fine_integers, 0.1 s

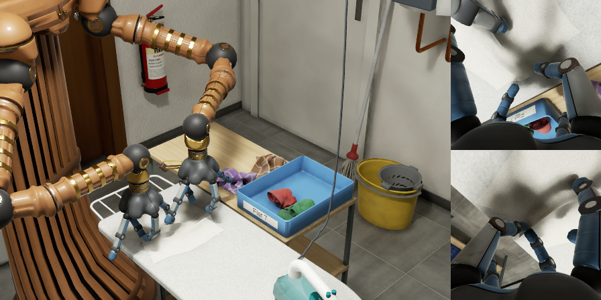R 474 -260 908, 0 0 -100, 94 -34 0, 0, tips 0 -10 175, 116 0 177, 0 8 174, -128 0 172. L 582 -74 931, 0 0 -100, -94 34 0, 50, tips 0 35 179, 146 0 158, 0 -35 179, -143 0 160. Base. Camera 1269 -1575 2124, -32 80 -52, 93 36 -2
47364,-26032,90785,-25737,-18014,32,0,0,-984,17495,11564,2,17691,23,837,17375,-12770,1,17197,58186,-7400,93145,-18035,25698,17,5016,0,3525,17887,14599,0,15764,5,-3451,17892,-14348,2,15987,0,0,0

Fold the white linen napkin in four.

47429,-26035,91498,-25749,-18009,42,0,0,587,16479,11598,2,17728,40,-1399,15688,-12904,1,17132,58222,-7408,93172,-18031,25699,18,5015,0,3562,17899,14585,0,15706,-10,-3429,17895,-14640,2,15702,4,6,5
